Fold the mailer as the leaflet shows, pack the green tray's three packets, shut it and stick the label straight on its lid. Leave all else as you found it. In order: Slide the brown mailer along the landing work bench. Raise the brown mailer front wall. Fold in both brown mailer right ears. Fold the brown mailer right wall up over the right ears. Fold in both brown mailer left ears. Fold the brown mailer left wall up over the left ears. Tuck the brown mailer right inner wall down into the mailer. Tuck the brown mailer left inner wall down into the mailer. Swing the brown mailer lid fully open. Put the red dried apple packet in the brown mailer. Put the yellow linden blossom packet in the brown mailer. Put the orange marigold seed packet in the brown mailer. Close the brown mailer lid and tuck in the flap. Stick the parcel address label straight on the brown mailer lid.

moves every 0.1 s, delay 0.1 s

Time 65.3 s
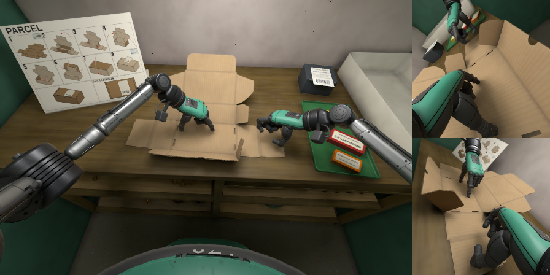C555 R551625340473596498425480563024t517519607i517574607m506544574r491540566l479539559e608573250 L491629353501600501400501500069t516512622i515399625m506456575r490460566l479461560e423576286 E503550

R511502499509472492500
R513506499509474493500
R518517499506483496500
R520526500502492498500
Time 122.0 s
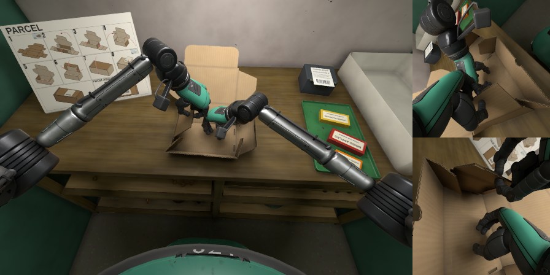C555 R507628347500600500426500567027t513526625i524569625m506567626r490540566l478539559e584580271 L488604345474595518403474499000t516466607i519450609m507455562r490457556l478458550e415569288 E503550

Rt502498501i500498500 L487495503500500498500
Rt502498501 L472493504500501496500
L457493506499501493500
L452497506499502490500
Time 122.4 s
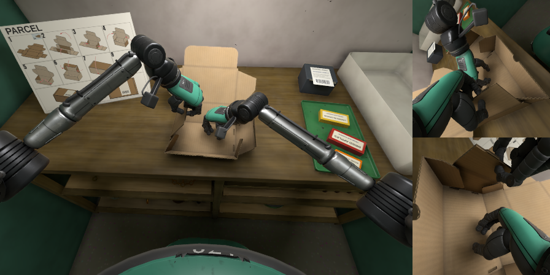C555 R507628347500600500426500567024t514527625i524566625m506566626r490540566l478539559e583580271 L481601346477596519403477500000t517465606i519451608m507455562r490457556l478458550e411568286 E503550

L456502506499502488500
Rt502497500 L469505505499501490500
L485504503
L496502502500500498500
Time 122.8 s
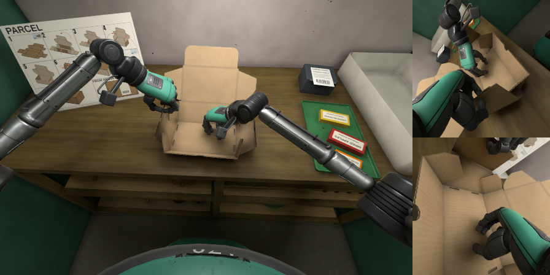C555 R507628347500600500426500567025t514526625i524566625m506566626r490540566l478539559e584580271 L467601348491598517400491502000t517465606i520451607m507455562r490457556l478458550e400567278 E503550

Rt503498501
Lt501492496
Rt503499501 L500502502t502495498i502509494r500499500
Lt520482498i498491508m500503512r500500503l500500501
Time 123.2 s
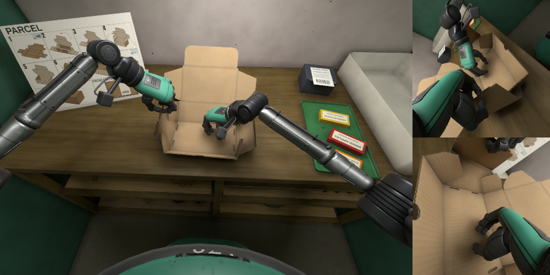C555 R507628347500600500426500567025t514527624i524566625m506566626r490540566l478539559e583580271 L466601348492598518400491503000t517465606i520451607m507455562r490457556l478458550e399567277 E503550

Lt537468493i498451514m498488548r500504527l502504513
L500501501t543453483i502419499m496439562r496476559l498494540
Lt526451473i505424482m495393528r492421554l488455551
Lt502457471i508458480m499409497r493399517l478418522
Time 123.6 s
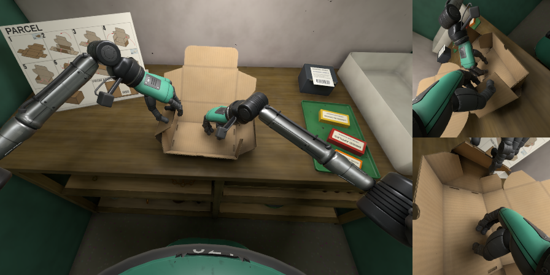C555 R507628347500600500426500567024t515527624i524566625m506566626r490540566l478539559e583580271 L466601348492598518400491503009t560430599i518387618m503425624r489452602l480461579e399567277 E503550

Lt490473480i507486489m502450479l483426495
Rt503499501 Lt496489488i504496496m502487490r500471483l494469489
Lt499499499i501511507m501502501r500492493l500493495
Lt505504503i498536512m501528512r501513507l502507504
